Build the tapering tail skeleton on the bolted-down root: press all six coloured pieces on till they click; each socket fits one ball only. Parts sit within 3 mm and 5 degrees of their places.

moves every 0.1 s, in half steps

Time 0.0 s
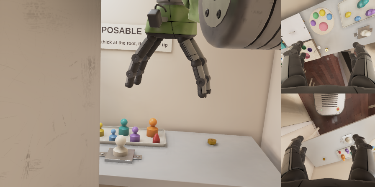C513 R515526390500600500410500543126t518426647i518574647m482574647r482426647e527491319 L438531446500600500590500457126t518574647i518426647m482426647r482574647e438491372

R500500497 L500498497
B501504506
B504513521
R497498500 L497500500 B507524540
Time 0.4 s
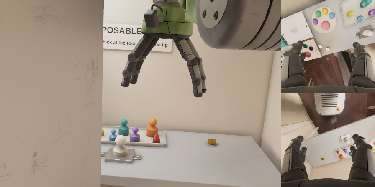C513 R511526393499600500408499540126t518426647i518574647m482574647r482426647e526491322 L433530446499600500592501460126t518574647i518426647m482426647r482574647e436490373

B509531552
B509532553
B508527542
B505515524
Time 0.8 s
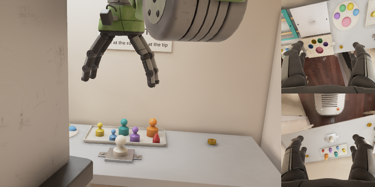C513 R489526407501600499404501527126t518426647i518574647m482574647r482426647e516491337 L404532449501600499596499473126t518574647i518426647m482426647r482574647e419491375

hold
hold
hold
hold
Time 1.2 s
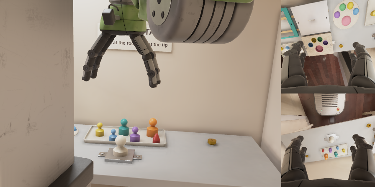C513 R492526405499600500404499527126t518426647i518574647m482574647r482426647e515491338 L407530446499600500596501473126t518574647i518426647m482426647r482574647e418490375

hold
hold
hold
hold
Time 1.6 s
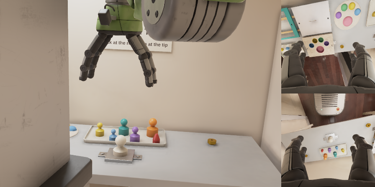C513 R490526407500600500404500527126t518426647i518574647m482574647r482426647e515491339 L404532448500600499596500473126t518574647i518426647m482426647r482574647e418491375

hold
hold
R507506507t500504500i500496500m500496500r500504500
R510512525t500509500i500491500m500491500r500509500
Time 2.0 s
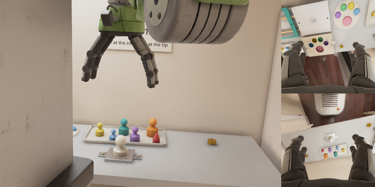C513 R491527407500600500404500527126t518428647i518571647m482571647r482429647e515491339 L405531447500600500596500473126t518574647i518426647m482426647r482574647e418491375

R515524550502498499500t500512500i500488500m500488500r500512500
R523532572506496498500t500510500i500489500m500489500r500511500e489518547
R532540580509494499500t500507500i500489500m500489500r500511500e493516546
R537542581510494498500t500506500i500489500m500489500r500511500
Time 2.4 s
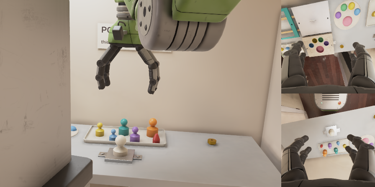C513 R496534422501600502403500524100t518441647i518557647m482557647r482443647e513494347 L405531448500600500596500473126t518574647i518426647m482426647r482574647e418491375

R538544579513492498500t500505500i500489500m500489500r500511500
R537542581515490497500t500506500i500489500m500489500r500511500
R536544582515490497500t500507500i500489500m500489500r500511500
R537544584515490497500t500508500i500489500m500489500r500511500
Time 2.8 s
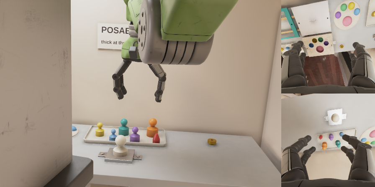C513 R503543439502599511402500517080t518449647i518544647m482544647r482456647e512500357 L405531448500600500596500473126t518574647i518426647m482426647r482574647e418491375

R537544584516490499500t500509500i500489500m500489500r500511500
R537544584516492499500t500509500i500488500m500488500r500512500
R536546582513492498500t500509500i500495500m500495500r500505500
R533546579513492498500t500509500i500495500m500495500r500505500
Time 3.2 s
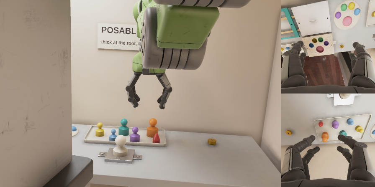C513 R510553457502598519401500511058t518460647i518534647m482534647r482467647e513503368 L405531448500600500596500473126t518574647i518426647m482426647r482574647e418491375

R530542567t500511500
R525536553507498500500t500512498i500479495m500479495r500521495
R516528533t500502500i500499500m500499500r500501500
R508520514t500507498i500494498m500494498r500506498
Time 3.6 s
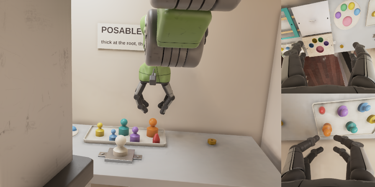C513 R514560467502598522400500510038t518469646i518524646m482524646r482476646e514503376 L405531448500600500596500473126t518574647i518426647m482426647r482574647e418491375

R502510503t500499501i500509502m500509502r500491502
hold
Rt500497501
R500500497
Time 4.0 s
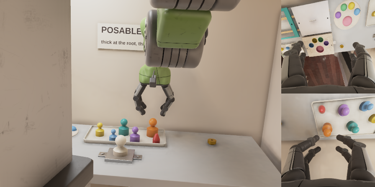C513 R514561467502597522400500510045t518470647i518530647m482530647r482470647e514504376 L405531448500600500596500473126t518574647i518426647m482426647r482574647e418491375

Ri500501500m500501500r500499500
hold
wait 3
R500496497
hold
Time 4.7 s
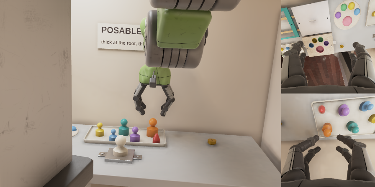C513 R514561467502597523400500510046t518469647i518531647m482531647r482469647e514504376 L405531448500600500596500473126t518574647i518426647m482426647r482574647e418491375

hold
hold
R502512499t500505500i500494500m500494500r500506500
R503526500
R504536502t500506500
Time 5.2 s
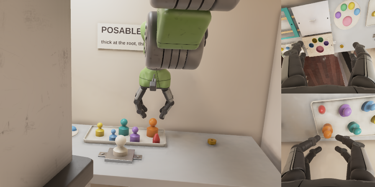C513 R514564468502597522400500510037t518473647i518526647m482526647r482474647e514504376 L405531448500600500596500473126t518574647i518426647m482426647r482574647e418491375

R503538505t500506500i500494500m500494500r500506500
R503536500t500506500i500494500m500494500r500506500
R500526500t500506500i500494500m500494500r500506500
R500514497t500506500i500494500m500494500r500506500
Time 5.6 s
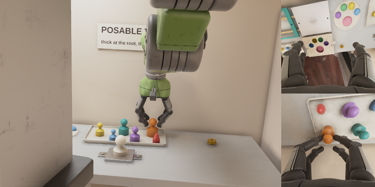C513 R514571468502597522400500510024t518480647i518520647m482520647r482480647e514506377 L405531448500600500596500473126t518574647i518426647m482426647r482574647e418491375

Rt500506500i500494500m500494500r500506500
R500498497t500505500i500494500m500494500r500506500
Rt500501500i500499500m500494500r500506500
Ri500499499m500494500r500506500
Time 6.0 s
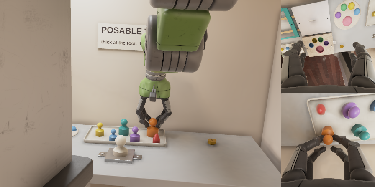C513 R514571468502597523400500510019t518483647i518518648m482513647r482487647e514506377 L405531448500600500596500473126t518574647i518426647m482426647r482574647e418491375

Rt500510496i500486494m500489495r500511495
Rt500518492i500474488m500480489r500520489
R500496497t500524489i500466483m500474484r500526484
R500486497i500466482m500479487r500521487
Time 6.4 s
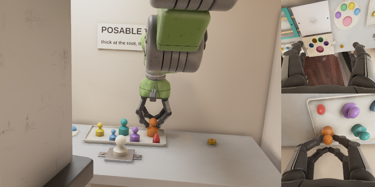C513 R514571468502597522400500510019t518484647i518518647m482505643r482495643e514506377 L405531448500600500596500473126t518574647i518426647m482426647r482574647e418491375

R499472496m500480488r500520488
R491450484498500501500
R480436468497500502500
R465440446495500503500
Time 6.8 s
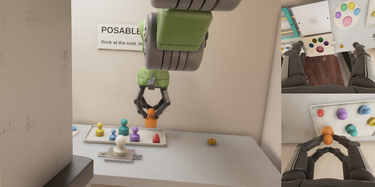C513 R512561464501598521400499510019t518484647i518519648m482505643r482495643e514505374 L405531448500600500596500473126t518574647i518426647m482426647r482574647e418491375

R453454426492500503500
R448470415491500504500
R445480411490500507500
R444488412490500507500
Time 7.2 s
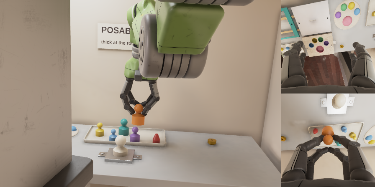C513 R501555447498599516401496510019t518484647i518519648m482505643r482495643e512506363 L405531448500600500596500473126t518574647i518426647m482426647r482574647e418491375

R445492414491500504500
R453498426
R462502439497500502500
R476506458497500502500
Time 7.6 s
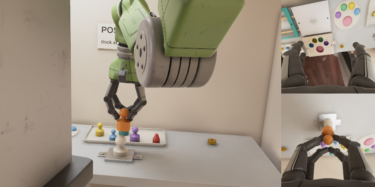C513 R493555433496599513401495510019t518484647i518519648m482505643r482495643e512508352 L405531448500600500596500473126t518574647i518426647m482426647r482574647e418491375

R488508476e501496484
R496506491
R498502497
hold
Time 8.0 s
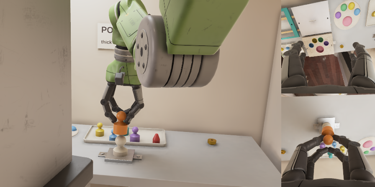C513 R492556431496599512401495510019t518484647i518519648m482505643r482495643e512507350 L405531448500600500596500473126t518574647i518426647m482426647r482574647e418490375

hold
hold
R502500496506500498500
R501502494512500496500
R500508493514500495500
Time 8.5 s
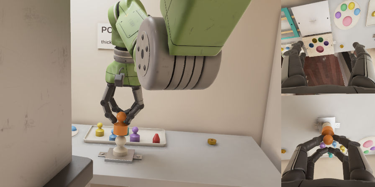C513 R492556431497599516401496510019t518484647i518519648m482505643r482495643e512508348 L405531448500600500596500473126t518574647i518426647m482426647r482574647e418490375

R500512493514500495500
R501518494509500496500
R500520497
R499522498
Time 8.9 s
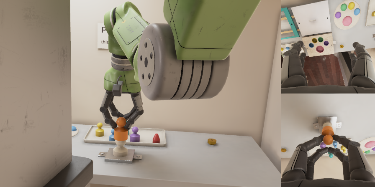C513 R492560430500598522401497510019t518484647i518519648m482505643r482495643e513510344 L405531448500600500596500473126t518574647i518426647m482426647r482574647e418490375

R499522498
R500524497
R500524497
R501532494
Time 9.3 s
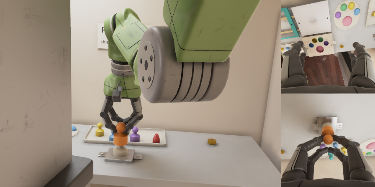C513 R492562431500597523401497510014t518486646i518516646m482505643r482495643e513511344 L405531447500600500596500473126t518574647i518426647m482426647r482574647e418490375

R501540494 L500500500
R502540496
R502536496
R501526494
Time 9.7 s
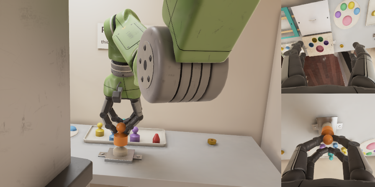C513 R492563431500598522401497510014t518485646i518515646m482505643r482495643e513511344 L405531447500600500596500473126t518574647i518426647m482426647r482574647e418491375

R501514494
R501506494
R501500494
hold
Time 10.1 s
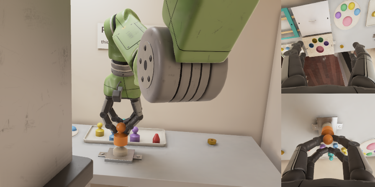C513 R492563431500598521401497510014t518485646i518515646m482505643r482495643e513511344 L405531448500600500596500473126t518574647i518426647m482426647r482574647e418491375

hold
hold
R499500496
hold
hold
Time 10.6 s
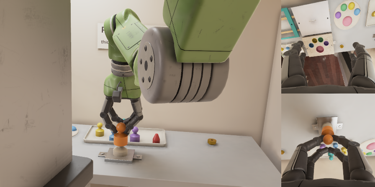C513 R492563431500598522401497510016t518484647i518516647m482506644r482494644e513511344 L405531448500600500596500473126t518574647i518426647m482426647r482574647e418490375

Rt500512496i500483494m500489495r500511495
Rt500499500i500499500m500499500r500501500
Ri500501500m500501500r500499500
Rt500498500i500502500m500501500r500499500
Rt500499499i500502499m500502499r500498499
Rt500498500i500503500m500502500r500498500
Rt500492500i500508500m500512502r500488502
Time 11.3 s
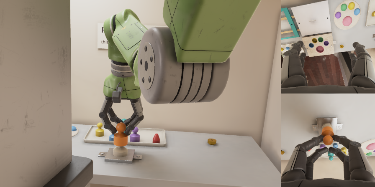C513 R492563431500598522401497510021t518482647i518519646m482508643r482491643e513511343 L405531448500600500596500473126t518574647i518426647m482426647r482574647e418490375

Rt500487500i500513501m500519503r500481503
Rt500490500i500510500m500518502r500482502
Rm500512501r500488501
Rm500506501r500494501
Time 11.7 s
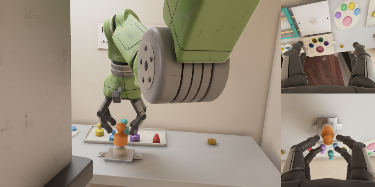C513 R492563431500598522401497510043t518471647i518529646m482527646r482473646e513511343 L405531448500600500596500473126t518574647i518426647m482426647r482574647e418490375

Rm500503501r500497501
R500494500
R502486506m500501500r500499500
R501482526
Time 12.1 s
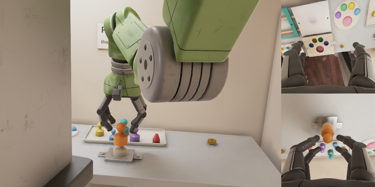C513 R492561432500598522401497510043t518471647i518530646m482529647r482471647e513511344 L405531448500600500596500473126t518574647i518426647m482426647r482574647e418490375

R502484555
R501490582
R503496595500500497500
R503500598
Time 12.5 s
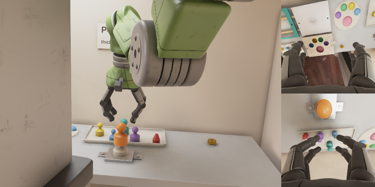C513 R492560449501598522400499510043t518471647i518530646m482529647r482471647e510509358 L405531448500600500596500473126t518574647i518426647m482426647r482574647e418491375

R503502598502500496500
R501504589
R501508575
R502510552
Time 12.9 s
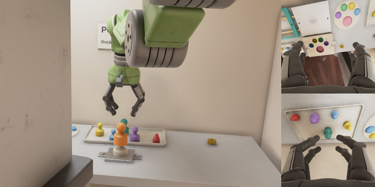C513 R491562466502598522400500510043t518471647i518530646m482529647r482471647e507504376 L405531448500600500596500473126t518574647i518426647m482426647r482574647e418491375

R502512528
R502510510
hold
R502500499
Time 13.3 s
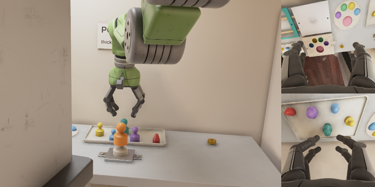C513 R492563469502597522400500510043t518471647i518530646m482529647r482471647e506503379 L405531448500600500596500473126t518574647i518426647m482426647r482574647e418491375

hold
hold
hold
R500510497t500505500i500495500m500495500r500505500
R502520496
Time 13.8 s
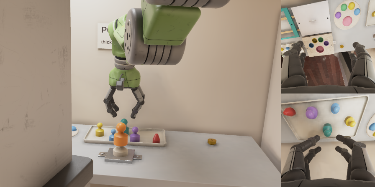C513 R492565469502597522400500510039t518473647i518528646m482527647r482473647e506503379 L405531448500600500596500473126t518574647i518426647m482426647r482574647e418490375

R503528498t500505500m500495500r500505500
R503530498t500505500i500496500m500495500r500505500
R500526497t500505500i500496500m500495500r500505500
R500520497t500505500i500496500m500495500r500505500
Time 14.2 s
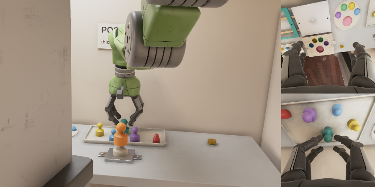C513 R492571469502597522400500510028t518479647i518523646m482521647r482479647e506505379 L405531448500600500596500473126t518574647i518426647m482426647r482574647e418491375

R502510499t500505500i500496500m500495500r500505500
Rt500505500i500496500m500495500r500505500
Rt500505500i500496500m500495500r500505500
Rt500505500i500496500m500495500r500505500
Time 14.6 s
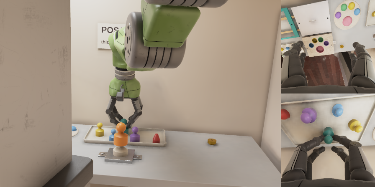C513 R492572469502597522400500510017t518485647i518519646m482516647r482484647e506505379 L405531448500600500596500473126t518574647i518426647m482426647r482574647e418490375

Rt500505500i500496500m500495500r500505500
Rt500502500i500501500m500495500r500505500
Rt500505498i500493498m500494498r500506498
R500498497t500512494i500481492m500484492r500516492
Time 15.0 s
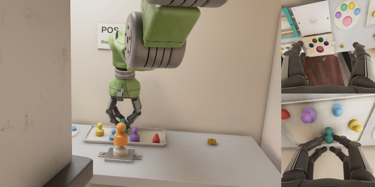C513 R492572469502597522400500510015t518488647i518518647m482510646r482490646e506505379 L405531448500600500596500473126t518574647i518426647m482426647r482574647e418490375

R501488494t500519490i500470486m500475486r500525486
R501476487500498500500t500520489i500469484m500477486r500523486
R500458468498496501500t500521489i500469484
R499446447496494501500
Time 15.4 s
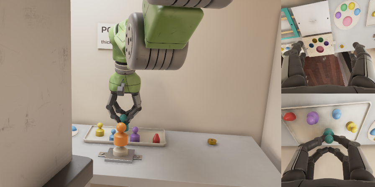C513 R492566465501598522400499508012t518489646i518517646m482505643r482495643e507505376 L405531448500600500596500473126t518574647i518426647m482426647r482574647e418490375

R497438429494490502500t500520490m500479488r500521488
R496438420492488503500
R497440415491486504500
R498444413488486504500
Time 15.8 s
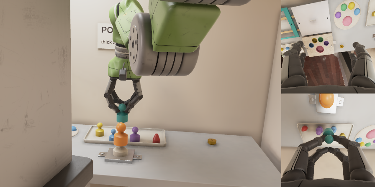C513 R491554449498598517400498500012t518489646i518517646m482505643r482495643e509506365 L405531448500600500596500473126t518574647i518426647m482426647r482574647e418490375

R498448416490486502500
R496454420491488501500
R497470429494492502500
R498488445494496502500
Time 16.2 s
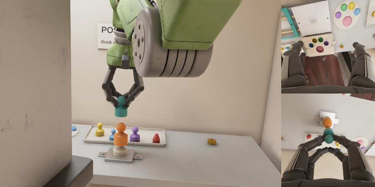C513 R491546434495599513400496493012t518489646i518517646m482505643r482495643e511504355 L405531448500600500596500473126t518574647i518426647m482426647r482574647e418490375

R499504467e504492475 Le500502500
R500514486
hold
R500506497
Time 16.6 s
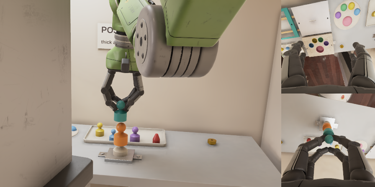C513 R491548431495599511400496492012t518489646i518517646m482505643r482495643e512504351 L405531448500600500596500473126t518574647i518426647m482426647r482574647e418491375

hold
hold
hold
hold
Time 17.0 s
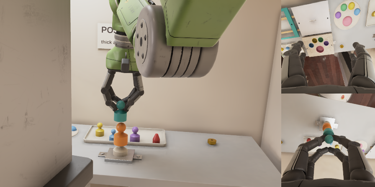C513 R491548431495599511400496492012t518489646i518517646m482505643r482495643e512504351 L405531448500600500596500473126t518574647i518426647m482426647r482574647e418491375

hold
R502500499
R504504499
R504510499
R504514499
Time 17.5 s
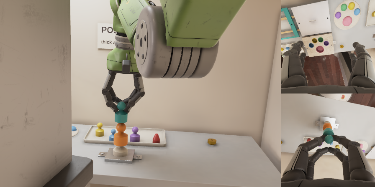C513 R491549431495599511400496492012t518489646i518517646m482505643r482495643e512504351 L405531448500600500596500473126t518574647i518426647m482426647r482574647e418491375

R503516498
R500520497
R500522497
R500522497
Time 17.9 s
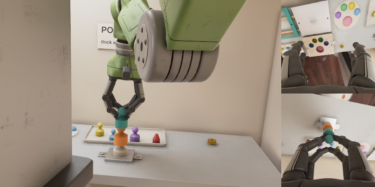C513 R492553431495599511400496492012t518489646i518517646m482505643r482495643e512506351 L405531448500600500596500473126t518574647i518426647m482426647r482574647e418491375

R500522497
R500522497
R500530497
R500538497
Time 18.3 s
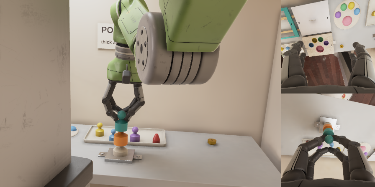C513 R492555431495599511400496492012t519489646i518517646m482505643r482495643e512506351 L405531447500600500596500473126t518574647i518426647m482426647r482574647e418491375

hold
hold
R502524499
R503512498
